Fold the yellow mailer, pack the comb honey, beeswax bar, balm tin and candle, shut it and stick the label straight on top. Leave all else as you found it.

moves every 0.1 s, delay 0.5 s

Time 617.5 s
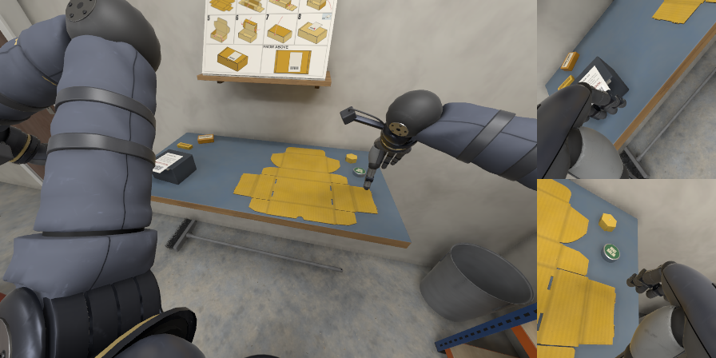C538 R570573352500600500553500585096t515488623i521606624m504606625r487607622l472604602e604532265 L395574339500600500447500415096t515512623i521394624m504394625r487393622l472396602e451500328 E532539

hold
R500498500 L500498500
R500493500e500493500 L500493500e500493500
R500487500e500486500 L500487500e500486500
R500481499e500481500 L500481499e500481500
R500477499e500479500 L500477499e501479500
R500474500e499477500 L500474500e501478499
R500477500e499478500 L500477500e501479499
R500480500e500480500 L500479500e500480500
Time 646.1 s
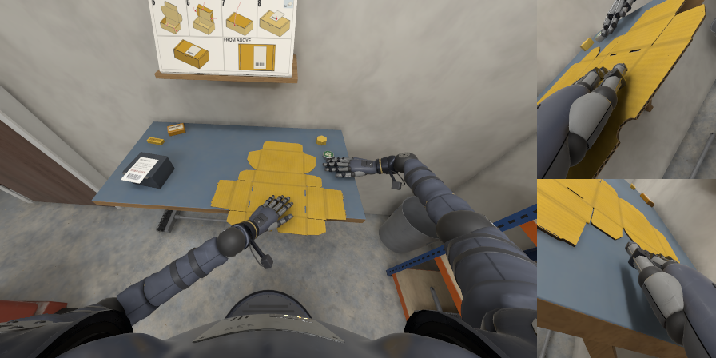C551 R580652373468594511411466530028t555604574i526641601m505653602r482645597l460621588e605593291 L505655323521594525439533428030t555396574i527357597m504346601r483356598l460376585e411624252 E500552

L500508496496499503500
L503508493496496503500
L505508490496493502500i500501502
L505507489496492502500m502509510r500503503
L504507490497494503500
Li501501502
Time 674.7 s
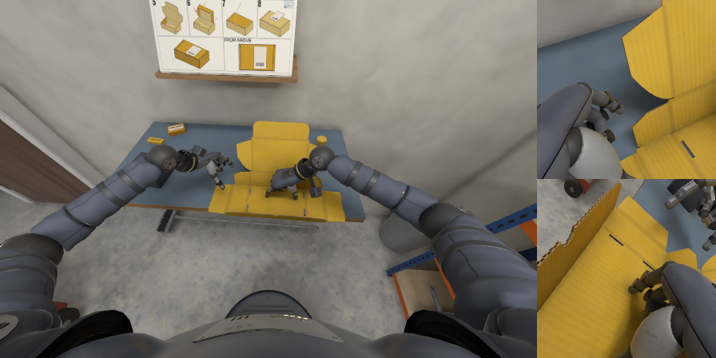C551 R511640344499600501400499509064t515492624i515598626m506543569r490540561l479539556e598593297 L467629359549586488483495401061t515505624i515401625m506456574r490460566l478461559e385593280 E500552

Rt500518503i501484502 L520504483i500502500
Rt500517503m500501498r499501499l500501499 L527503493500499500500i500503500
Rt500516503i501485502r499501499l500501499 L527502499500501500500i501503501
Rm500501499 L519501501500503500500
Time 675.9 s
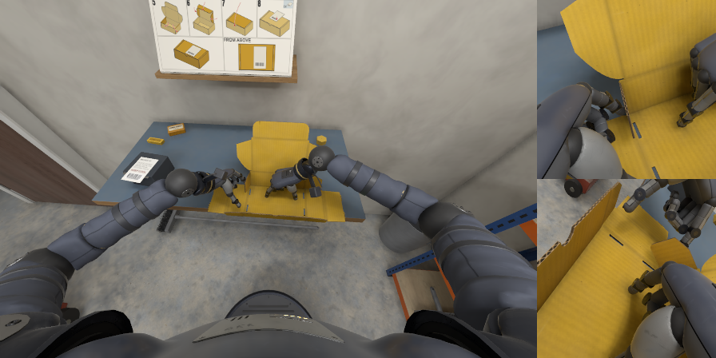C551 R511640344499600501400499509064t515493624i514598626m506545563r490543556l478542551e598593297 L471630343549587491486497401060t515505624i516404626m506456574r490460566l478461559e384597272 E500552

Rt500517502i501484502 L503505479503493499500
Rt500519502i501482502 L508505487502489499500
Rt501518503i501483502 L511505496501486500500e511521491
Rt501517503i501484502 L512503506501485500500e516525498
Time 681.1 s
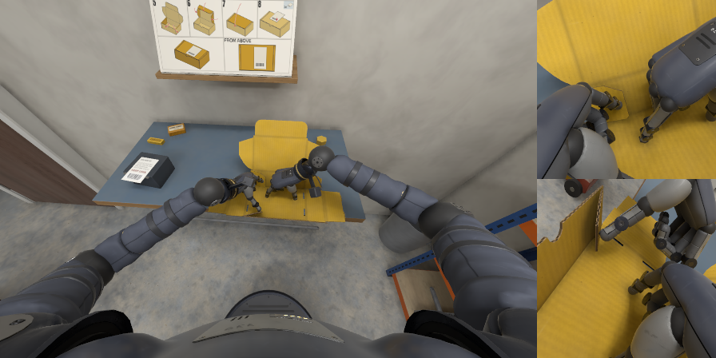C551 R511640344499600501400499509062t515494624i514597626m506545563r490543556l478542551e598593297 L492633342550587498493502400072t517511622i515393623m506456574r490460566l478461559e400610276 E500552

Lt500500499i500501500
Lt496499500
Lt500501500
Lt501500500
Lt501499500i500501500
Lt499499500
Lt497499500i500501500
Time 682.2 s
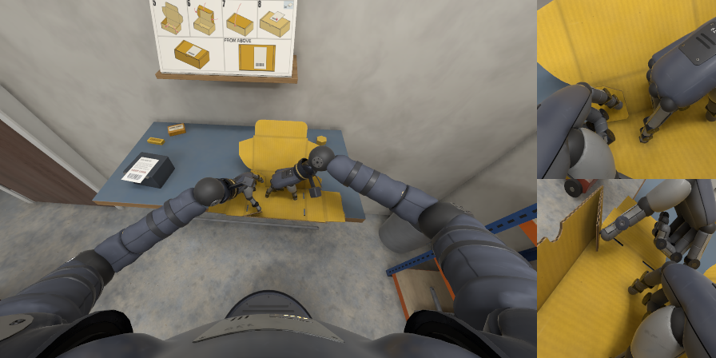C551 R511640344499600501400499509062t515494624i514597626m506545563r490543556l478542551e598593297 L492633342550587498493502400069t517510622i515395623m506456574r490460566l478461559e400610276 E500552

Lt496500500i500505501
Lt501500500i500504501
Lt501500500
Lt501500500
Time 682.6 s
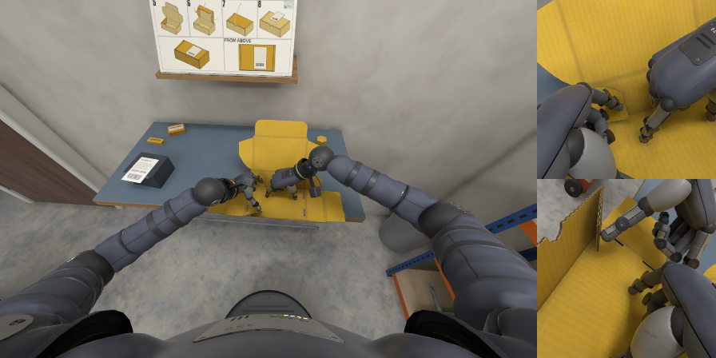C551 R511640344499600501400499509062t515494624i514597626m506545563r490543556l478542551e598593297 L492633342550587498493502400067t518509622i515399625m506456574r490460566l478461559e400610276 E500552

Lt498499500
Lt501500500
Lt500499500i500499499
Lt502500500
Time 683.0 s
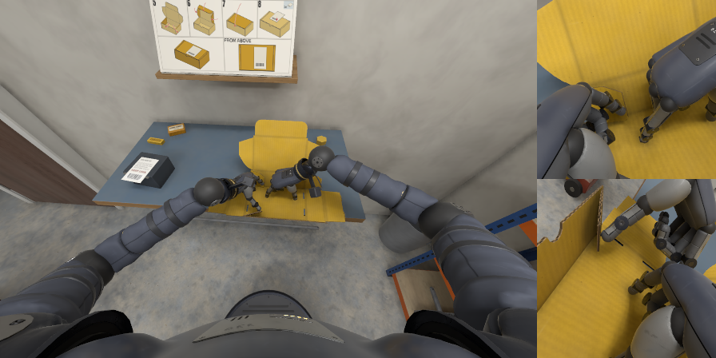C551 R511640344499600501400499509062t515494624i514597626m506545563r490543556l478542551e598593297 L492633342550587498493502400064t518509623i516404626m506456574r490460566l478461559e400610276 E500552

Li500498499
Lt503500501
Li500499500
Lt501500500i500500501
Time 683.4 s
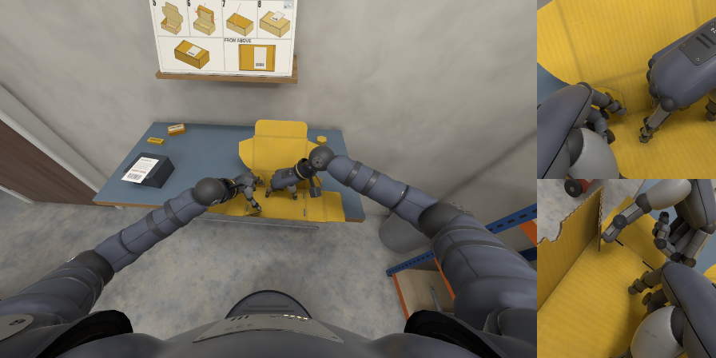C551 R511640344499600501400499509062t515494624i514597626m506545563r490543556l478542551e598593297 L492633342550587498493502400062t518507623i516404626m506456574r490460566l478461559e400610276 E500552

Lt499500500i500501501
Lt498501499i500502500
Li500501500
hold
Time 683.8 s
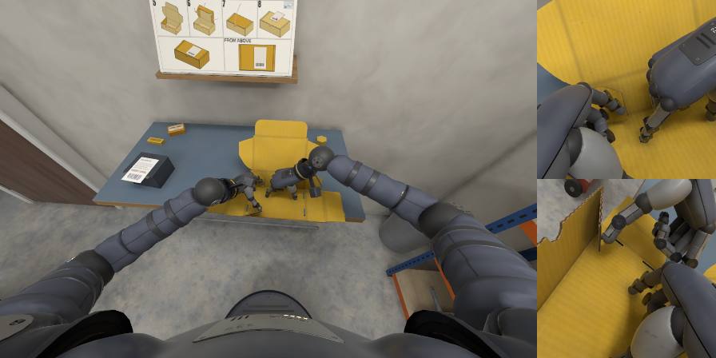C551 R511640344499600501400499509062t515494624i514597626m506545563r490543556l478542551e598593297 L492633342550587498493502400062t520507624i515403625m506456574r490460566l478461559e400610276 E500552

Lt500501500i500499500
hold
Li500498499
Lt499501500
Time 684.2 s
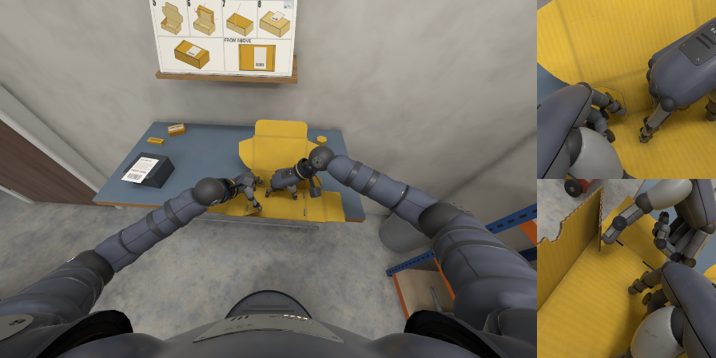C551 R511640344499600501400499509062t515494624i514597626m506545563r490543556l478542551e598593297 L492633342550587498493502400061t519507623i515405626m506456574r490460566l478461559e400610276 E500552

L491500503
L476496505
L467494506
L465494506499500500500t498504500i500494499e471478492
L466494506499501500500t497505500i500492499
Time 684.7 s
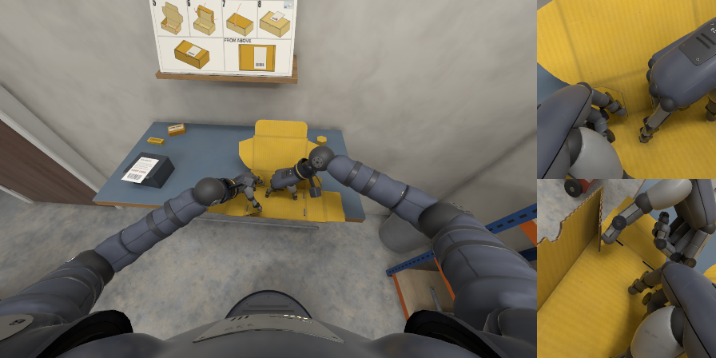C551 R511640344499600501400499509062t515494624i514597626m506545563r490543556l478542551e598593297 L492633342550587498493502400062t519507623i515404626m506456574r490460566l478461559e400610276 E500552

L466494506499501500500i500493499
L475496505
L489499504
hold
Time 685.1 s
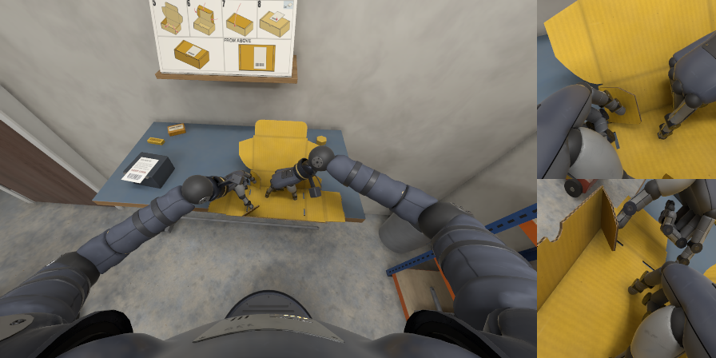C551 R511640344499600501400499509062t515494624i514597626m506545563r490543556l478542551e598593297 L482631343550587498493502400063t518508623i515403625m506456574r490460566l478461559e390603273 E500552

hold
hold
hold
hold
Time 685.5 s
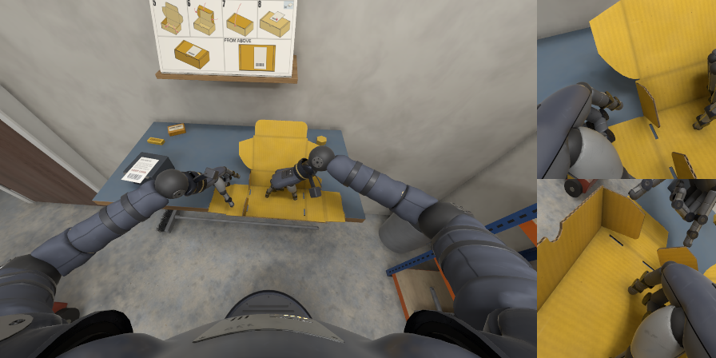C551 R511640345499600502400499509062t515494624i514597626m506545563r490543556l478542551e598593297 L469628345550587497492501400071t515512623i515396624m506456574r490460566l478461559e382597269 E500552

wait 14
R503507497498501499500 L501491500501507502500t500493501i500504501
R502495495498503499500 L502482497503514504500i500505501
R500480496t502510501 L503480497504516505500t500495501i500502500
R499465498e505484507 L505483496504516504500t500492502i500503501m500500499r500500499l500500499
R499457498t501490498i500512498m500499508r500497507l501498506 L506486496505516504500t499499500i499497499m500501500r500500501l501500500
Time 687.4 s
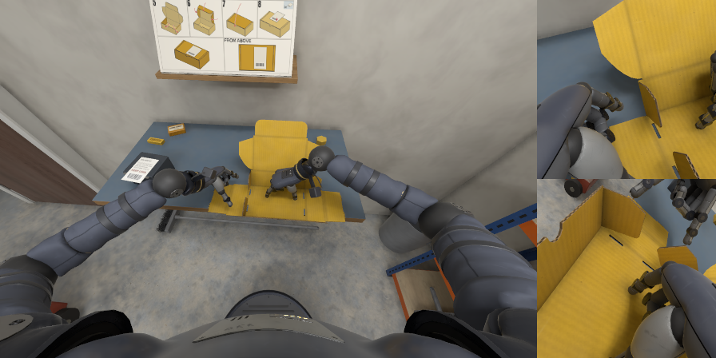C551 R511640344499600501400499509062t515494624i514597626m506545563r490543556l478542551e598593297 L469628345550587497492501400071t515512623i515396624m506456574r490460566l478461559e382597269 E500552

R501459499500501500500t500489498 L506490498505516504500t500495501i500499500m500500499r500499500
R502477500 L505495500503510502500t500489501i500507501m500500497r500499498l500500498
R501494501m500500505r500500502 Lt501480501i501515502m500500497r500500497l500500497
Rr500500502l500500502 Lt500485501m500500497r500500497
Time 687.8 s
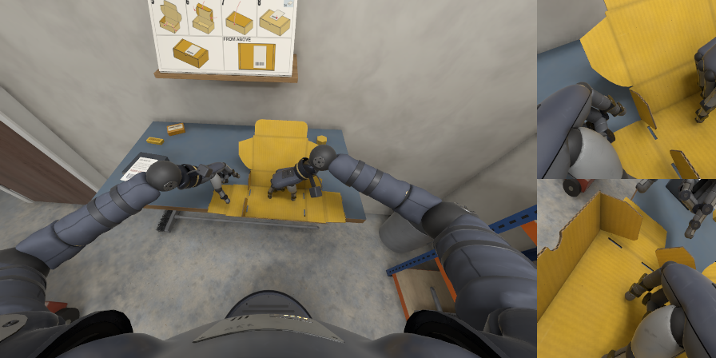C551 R511632342500600500401500511044t515506626i515586628m506545563r490543556l478542551e600590297 L470620342543590491469505405059t515504625i516405627m506456574r490460566l478461559e380591272 E500552

Rr500500502 L500500499500500500500t500513498i500490497m500500503r500500502l500500502
Rr500500502l500500502 Lr500500502l500500502
Rr500500502 L500500500i499486497
R501500500 Lr500500501l500500501
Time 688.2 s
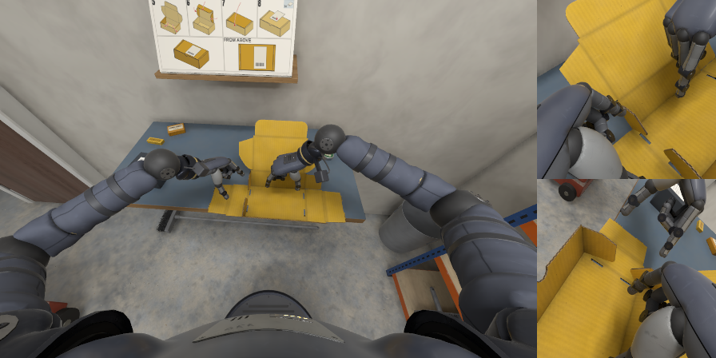C551 R512621342500600500401500512060t515496624i515598626m506544571r490540563l479540557e601585299 L472618341538592489455508411048t515496626i515409628m506456572r490459565l479460558e380589275 E500552

R506498500499505501500 L503498499501505501500
R514496501497511503500 L508495498503512503500
R519495501496514504500 L511494498505515504500
R521495501496515505500 L512494498505516504500
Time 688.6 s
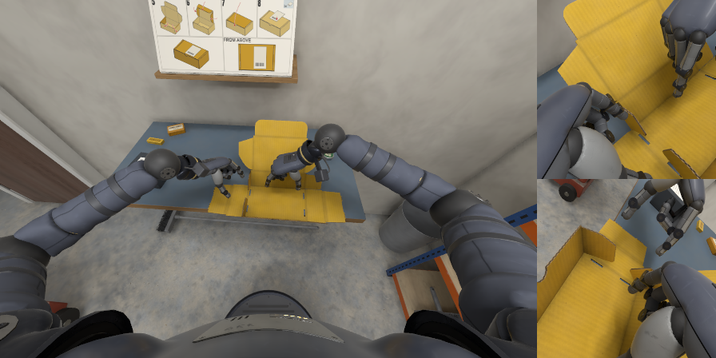C551 R511621342500600500401500512060t515496624i515598626m506544574r490540565l478539559e601585299 L472618341538592489455508411058t515503624i515403625m506456574r490460565l478461559e380589275 E500552

R521497501495515505500 L512495499504516504500
R520499502495516505500 L513496500504516504500
R520501503495517505500 L514498500505516504500
R521501503495517505500 L515499500505516504500
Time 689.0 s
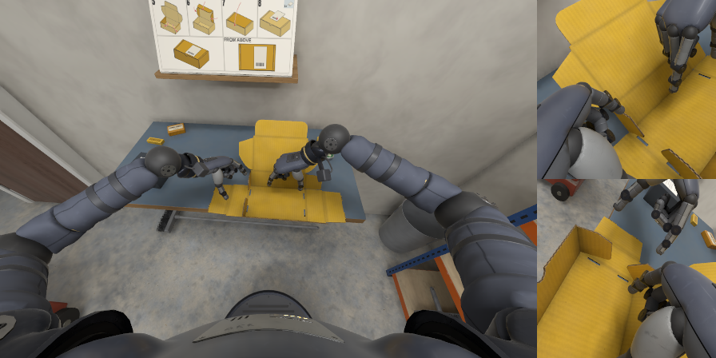C551 R515620342497600497403498523060t515496624i515598626m506544574r490540566l478539559e606585295 L474616341534593488445510417061t515505624i515401625m506456574r490460566l478461559e382588279 E500552

R521500502495517504500 L517499500505516504500
R521500502495517504500 L517499500505516504500
R521501503495517505500 L517500500504516504500
R521501503495517505500 L517501500504516504500
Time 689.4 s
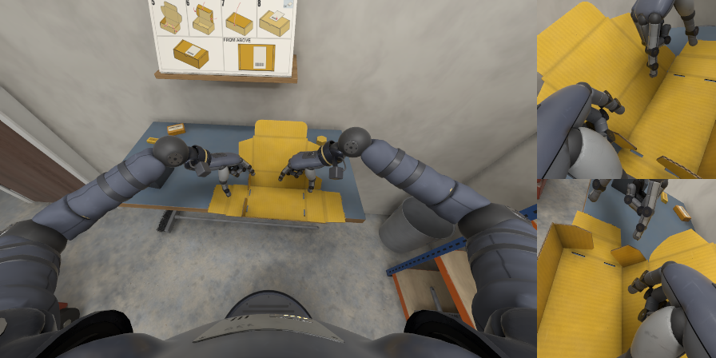C551 R524618343488599492412493546060t515496624i515598626m506544574r490540566l478539559e614584287 L479614340525596487426511434061t515505624i515401625m506456574r490460566l478461559e387588286 E500552

R521501503495516505500 L518502500505516504500
R522501503496516504500 L519502499505516504500
R522502503495517504500 L520503499505516505500
R522502503495517505500 L520503499505516505500
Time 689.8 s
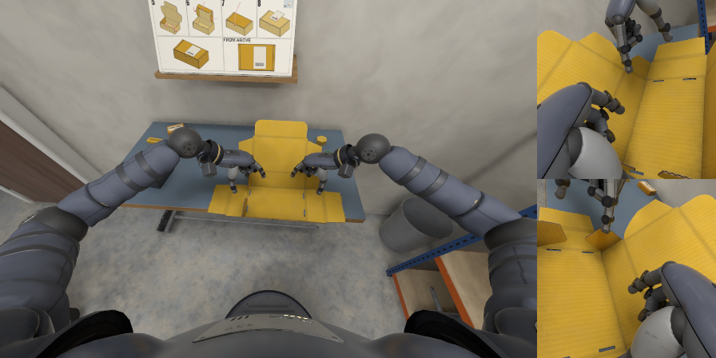C551 R534619344477597488430492571060t515496624i515598626m506544574r490540566l478539559e621583279 L487614341515598490410509458061t515505624i515401625m506456574r490460566l478461559e394588293 E500552

R521503504495517505500 L519505498504516504500
R520505505495517505500 L518507498504515503500
R518507506495517504500 L513518498503510502500
R515509507495517504500 L506529499502504501500
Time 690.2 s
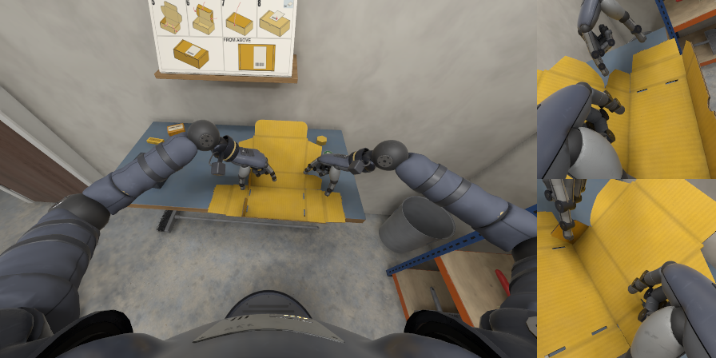C551 R543619345467594488451493587060t515496624i515598626m506544574r490540566l478539559e626580271 L495615341506600495402505483061t515505624i515401625m506456574r490460566l478461559e403587301 E500552

R509512510495517505500 L500536500
R503516513496517505500 L499537500
R500514510497512503500 L500527500
L500511500
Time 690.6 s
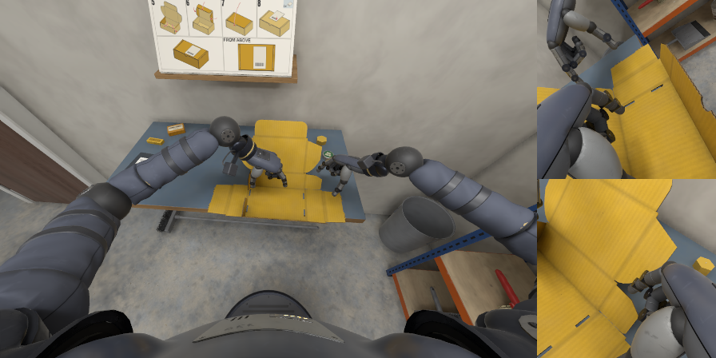C551 R552621348457590491476498597060t515496624i515598626m506544574r490540566l478539559e629578265 L503620340500600500400500504061t515505624i515401625m506456574r490460566l478461559e411588305 E500552

hold
L500499499
hold
hold
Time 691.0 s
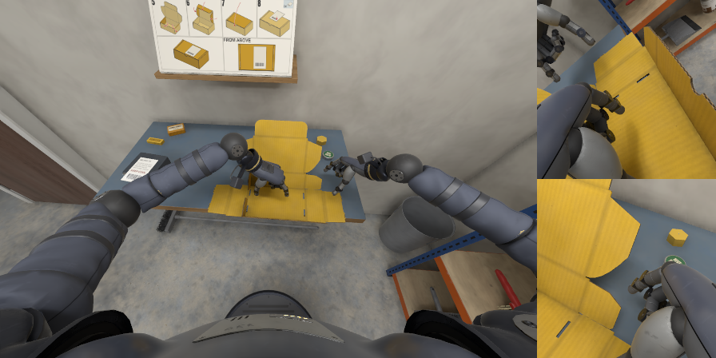C551 R554626352450587496497503600060t515496624i515598626m506544574r490540566l478539559e628582265 L503633340500600500400500505061t515505624i515401625m506456574r490460566l478461559e413594302 E500552

hold
R499499499 L499498498
hold
hold
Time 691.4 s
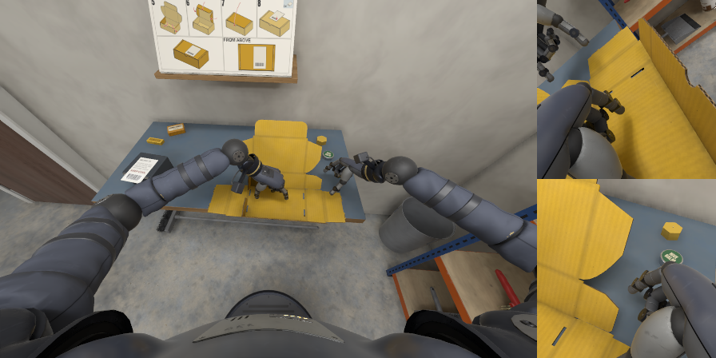C551 R554627352450586497499503600060t515496624i515598626m506544574r490540566l478539559e628582265 L503635340500600500400500505061t515505624i515401625m506456574r490460566l478461559e413594302 E500552

L500500500
hold
hold
R501500500 L501506500
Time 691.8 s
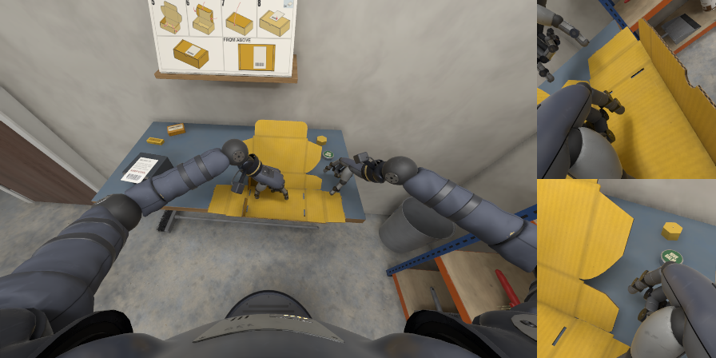C551 R554627352450586497499503600060t515496624i515598626m506544574r490540566l478539559e627582265 L503634339500600500400500505061t515505624i515401625m506456574r490460566l478461559e412594302 E500552

R502501500 L501515501
R494506501499501500500e497502505 L501521502499500500500
R482512501498502500500 L501521501
R479512493499502500500 L500514500
R485509480500502500500
